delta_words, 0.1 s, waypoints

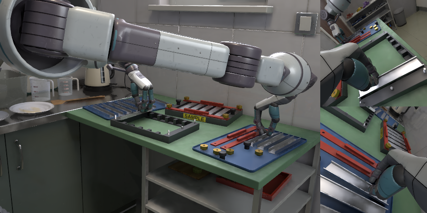R 432 449 1276, 4 100 -4, -69 6 72, 7, tips 21 44 153, 30 72 155, 6 72 155. L -70 418 1455, 4 100 -7, -78 8 62, 0, tips 21 -49 153, 29 -65 155, 6 -66 155. Base. Camera 477, 1 27 96, 100 -2 0

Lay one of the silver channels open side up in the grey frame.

R down 1 tipaway 0 open 1t500499501i500500501m500500500 L left 1 down 7 away 3 tipleft 2t502484494i500511495m501506497 B500500500
